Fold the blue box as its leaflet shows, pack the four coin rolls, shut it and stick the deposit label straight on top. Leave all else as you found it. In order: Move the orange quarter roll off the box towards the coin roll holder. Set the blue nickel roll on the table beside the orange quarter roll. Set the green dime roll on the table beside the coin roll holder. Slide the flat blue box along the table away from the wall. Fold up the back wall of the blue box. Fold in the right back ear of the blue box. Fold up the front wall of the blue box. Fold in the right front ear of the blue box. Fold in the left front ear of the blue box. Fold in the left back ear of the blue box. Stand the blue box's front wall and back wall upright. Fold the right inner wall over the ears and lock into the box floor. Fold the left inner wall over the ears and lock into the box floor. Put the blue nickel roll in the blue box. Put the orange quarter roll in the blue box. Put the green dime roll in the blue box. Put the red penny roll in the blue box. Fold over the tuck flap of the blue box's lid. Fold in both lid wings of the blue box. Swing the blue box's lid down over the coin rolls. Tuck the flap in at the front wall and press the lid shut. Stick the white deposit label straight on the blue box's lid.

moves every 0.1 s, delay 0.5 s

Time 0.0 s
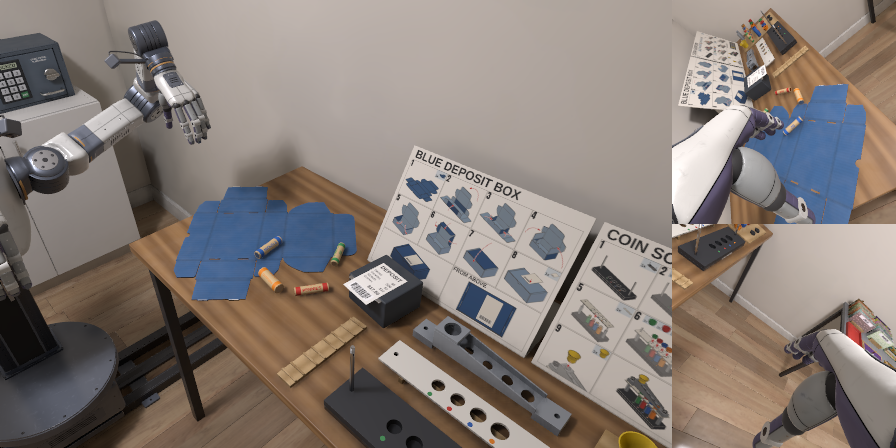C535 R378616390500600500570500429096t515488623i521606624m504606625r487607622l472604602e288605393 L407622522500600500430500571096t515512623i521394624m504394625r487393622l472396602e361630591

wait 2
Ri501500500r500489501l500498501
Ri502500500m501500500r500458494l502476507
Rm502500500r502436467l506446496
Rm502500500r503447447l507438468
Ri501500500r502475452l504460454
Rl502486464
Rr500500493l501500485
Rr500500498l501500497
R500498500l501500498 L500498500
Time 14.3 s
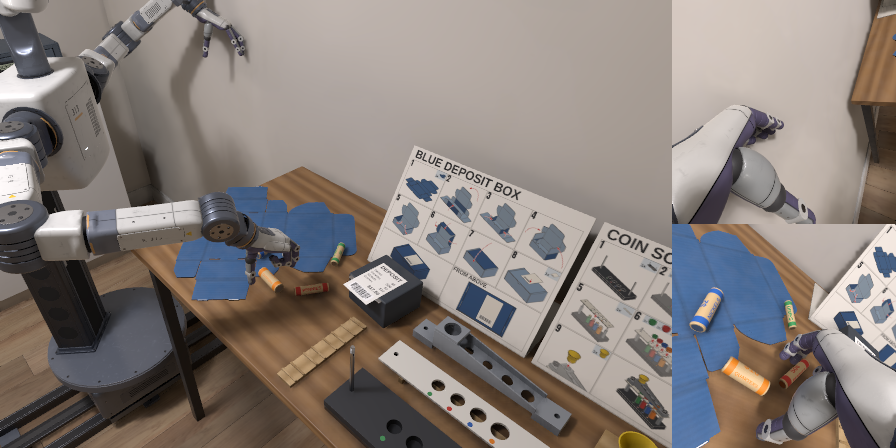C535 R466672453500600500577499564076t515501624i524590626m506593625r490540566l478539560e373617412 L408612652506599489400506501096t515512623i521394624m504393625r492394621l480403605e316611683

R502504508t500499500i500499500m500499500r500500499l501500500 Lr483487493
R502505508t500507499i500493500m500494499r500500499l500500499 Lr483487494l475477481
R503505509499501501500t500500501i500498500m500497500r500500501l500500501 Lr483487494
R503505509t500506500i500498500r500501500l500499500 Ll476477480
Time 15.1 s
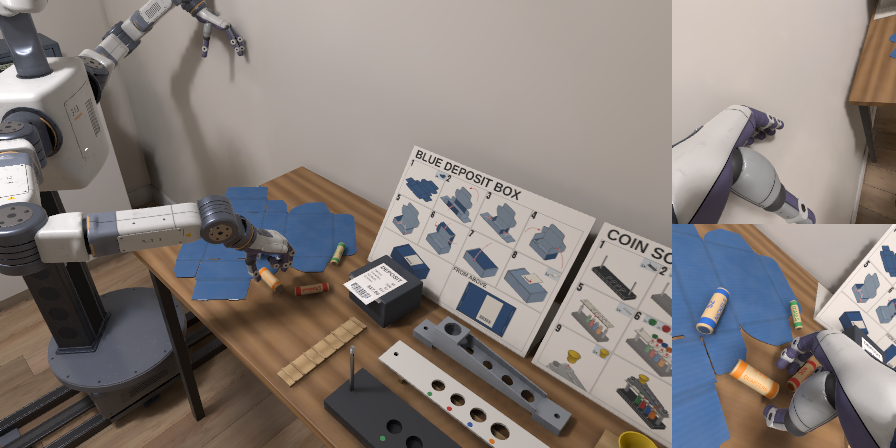C535 R465675456501600500578499563042t515519624i524575625m506577625r490540565l479539559e372618412 L407612651505599488400506502096t515512623i521394624m504394625r488393621l477401605e316611683

R503509508 Ll478477480
R503514508 Lr484489494l478477480
R504520507 Lr484489495
R504524506 Ll479477480
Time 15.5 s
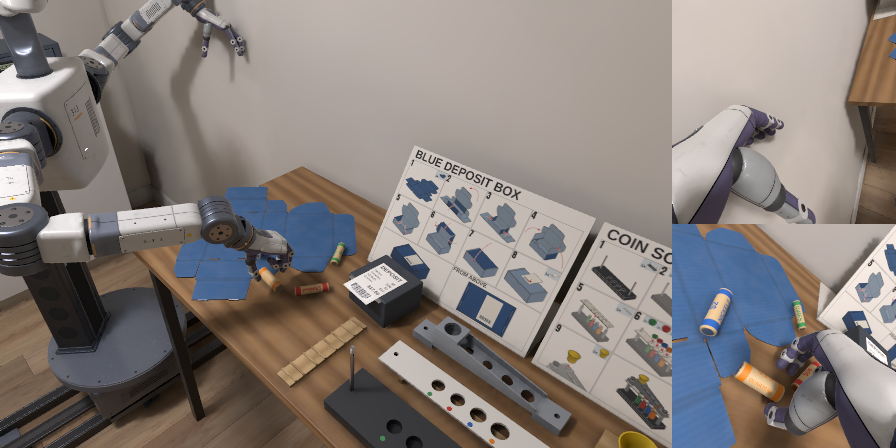C535 R464677457501600500578499562045t515517624i524577625m506577625r490540566l478539560e372618412 L407612651505599488400506502096t515512623i521394624m504394625r487392621l477401605e316611683

R504517505
R504507505 Lr485490495
Lr485491495l480476480
Rt500505500i500496500m500496500
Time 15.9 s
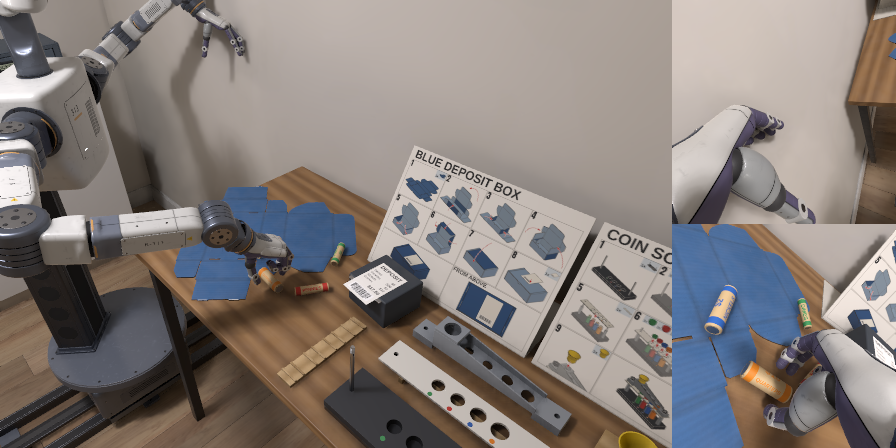C535 R463682458501600500578500563045t515517624i524577625m506577625r490540566l478539560e373619412 L407612651505599488400506502096t515512623i521394624m504394625r487392621l477401605e316611683

hold
Rt500505500i500496500m500496500 Lr485491495
Rt500504500i500496500m500496500 Ll481476480
Rt500504500i500496500m500496500 Lr485492495l481476480
Ri500496500m500496500
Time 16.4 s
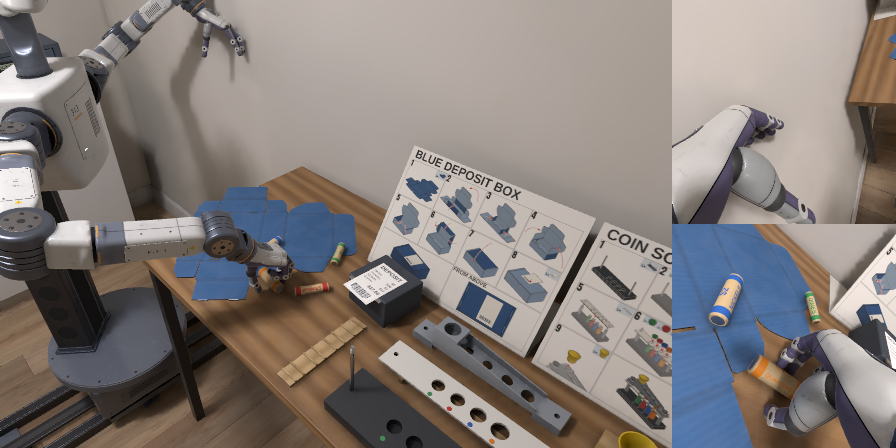C535 R463686458501600500578499563045t515517624i524577625m506577625r490540566l478539560e373621412 L407612651506599488400506502096t515512623i521394624m504394625r487392622l477401605e316611683

Rt500504500i500496500m500496500
Rt500498500i500496500m500496500 Ll482477481
Ri500496500m500496500
Ri500496500m500496500 Lr485491496
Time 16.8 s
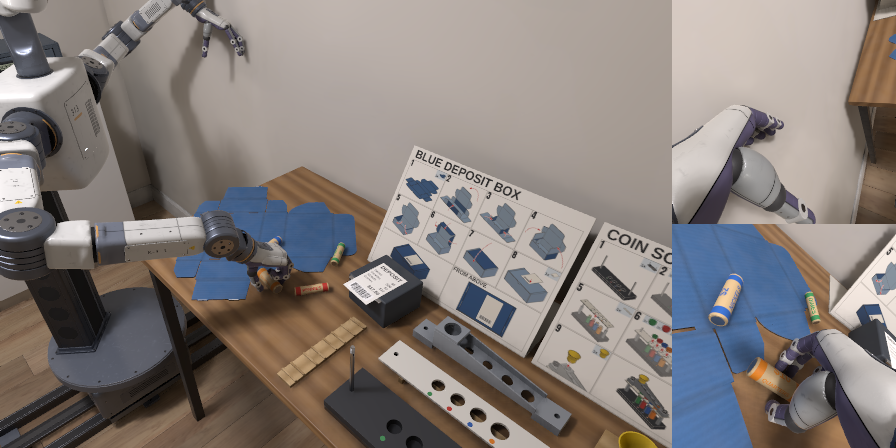C535 R463686458501600500578499563034t515523624i524571625m506571625r490540566l478539560e373621412 L407612651506599488400506502096t515512623i521394624m504394625r488392622l477402605e316611683

Ri500496500m500496500 Ll482476481
Ri500496500m500496500
Ri500496500m500496500
Ri500496500m500496500
